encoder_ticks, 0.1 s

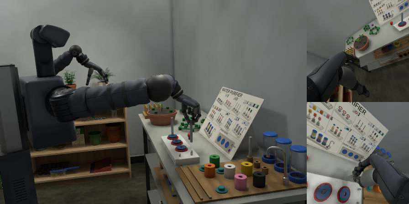R joints 102 43 -100 97 61 -88 93, 615 -247 161, 1 0 -100, 80 -61 1, 1, tips 15 37 124, 24 50 125, 6 57 125, -10 42 56, -22 42 51. L joints 90 89 -50 120 96 -90 23, 404 378 313, 0 0 -100, -98 18 0, 96, tips 15 12 123, 21 -106 124, 4 -106 125, -13 -107 122, -28 -104 102. Torso joints 598. Base. Camera -161 -1180 502, 51 83 -20, 84 -53 -5
3211,2532,907,3154,2745,1047,3103,1,15,37,124,24,50,125,6,57,125,-10,42,56,-22,42,51,3070,3060,1475,3418,3140,1027,2311,96,15,12,123,21,-106,124,4,-106,125,-13,-107,122,-28,-104,102,598,0,0,2048

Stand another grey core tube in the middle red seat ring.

3221,2480,903,3174,2766,1014,3164,0,16,47,121,23,47,124,6,50,122,-10,42,56,-22,42,52,3072,3057,1477,3417,3141,1024,2312,96,15,12,123,21,-106,124,4,-106,125,-13,-107,122,-28,-104,102,597,0,0,2048
